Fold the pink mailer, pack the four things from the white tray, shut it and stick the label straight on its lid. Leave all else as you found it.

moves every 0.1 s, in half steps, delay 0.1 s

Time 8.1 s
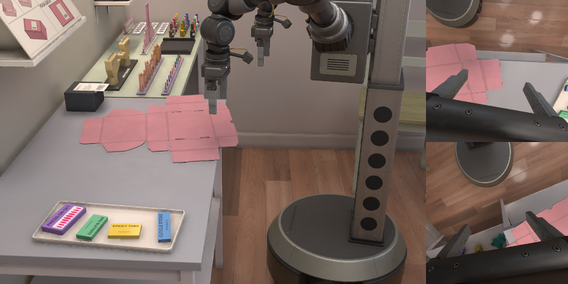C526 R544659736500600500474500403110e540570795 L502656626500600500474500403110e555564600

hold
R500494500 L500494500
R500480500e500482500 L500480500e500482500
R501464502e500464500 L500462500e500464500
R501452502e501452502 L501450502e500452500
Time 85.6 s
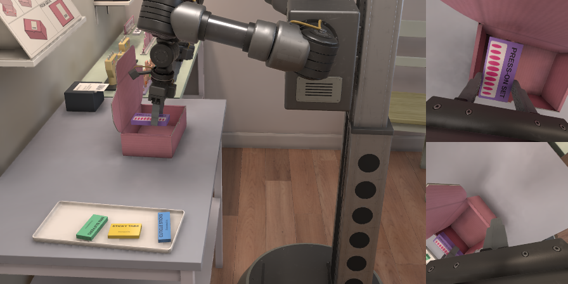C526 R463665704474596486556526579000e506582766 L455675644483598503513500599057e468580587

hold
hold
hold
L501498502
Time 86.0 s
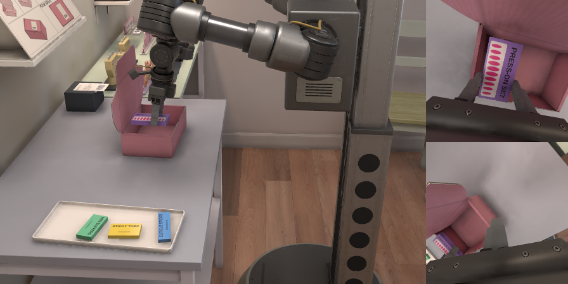C526 R463665703474596486556526579000e506582766 L454675644483598503513499599057e468580587

L502496499
hold
L502498499
hold
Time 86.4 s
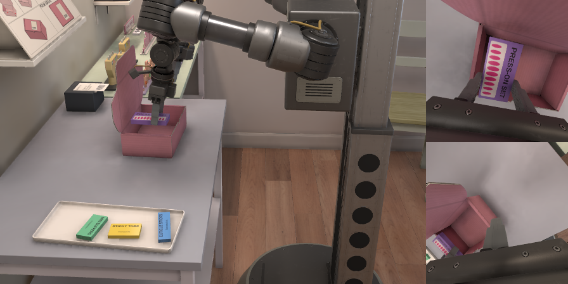C526 R463665703474596486556526579000e506582766 L455674644483598503513499599057e468580587

hold
L500540500500502500500
L500582500500504500500
L500600500
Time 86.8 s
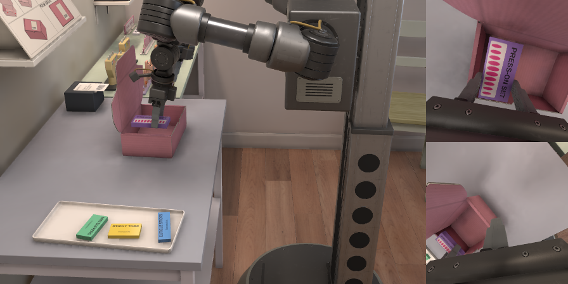C526 R463665703474596486556526579000e506582766 L455682644483598503515499599057e467586588

L497588500
L500564500500500500500
L502540499
L502518499
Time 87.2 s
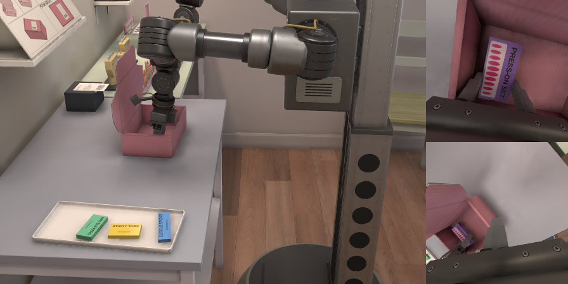C526 R463665703474596486556526579000e506582766 L455697644483599503515500599057e466597590

hold
hold
L500500500500500500508
hold
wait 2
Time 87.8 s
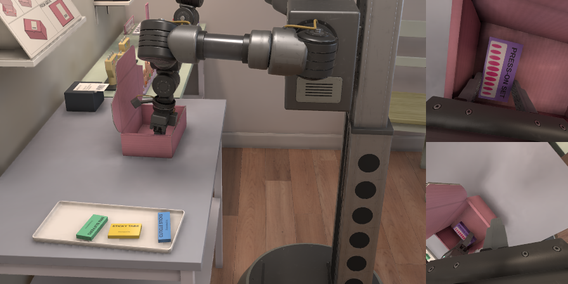C526 R463665703474596486556526579000e506582766 L455697644483598503515500599065e466598590

L500476500e502476503
L500434500
L500404500
L500396497
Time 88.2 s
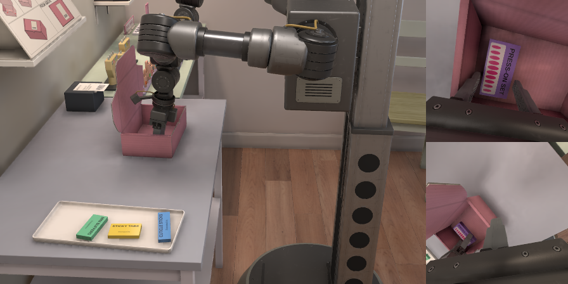C526 R463665703475596486556526579000e506582766 L454689644483598503515499599065e467588589

L499412478
L496438453
L494464426
L489484402e504480406
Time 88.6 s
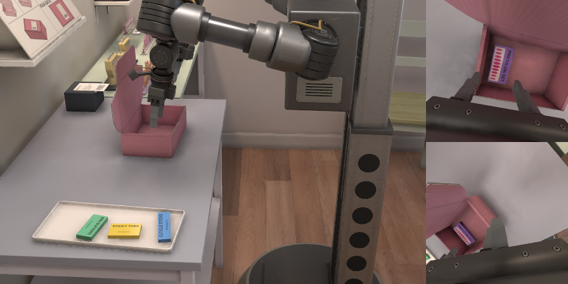C526 R463665703474596486556526579000e506582766 L454672638483598503515499599065e468578578

L490498392500500500506e507486397
L490502389500498500500
L493504397
L492504403499496498500
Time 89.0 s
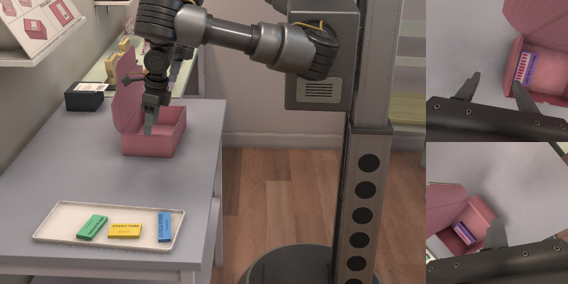C526 R463665703474596486556526579000e506582766 L452672615482598503514499599071e470577556

L491504408499496498500
L491504408500496500500
L492506405500496500500
L492506403500496500500e537504417
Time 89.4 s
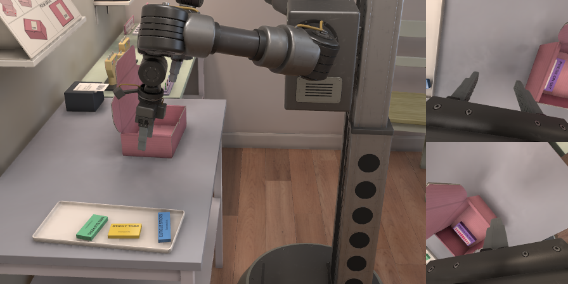C526 R463665703474596486556526579000e506582766 L450673595483598503512499599071e476579537

L489506402500494500500
L489506402
L492506403498496501500
L492506403498496501500
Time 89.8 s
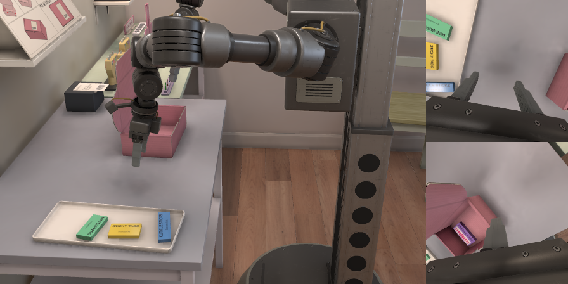C526 R463665703474596486556526579000e506582766 L448674574483598503509499600071e485581521

L490506404500496500500
L490506404500496500500e548510444
L492506403500494500500e547510449
L492504405e547526449
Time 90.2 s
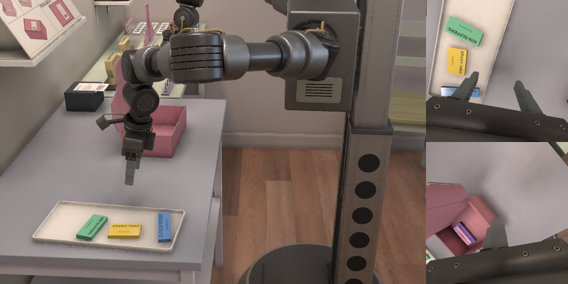C526 R463665703474596486556526579000e506582766 L446675554483598502506499600071e495584508

L492504403498496501500e547532452
L493506400498496501500e544526459
L493504424500496500500e532514472
L496502463e511502492
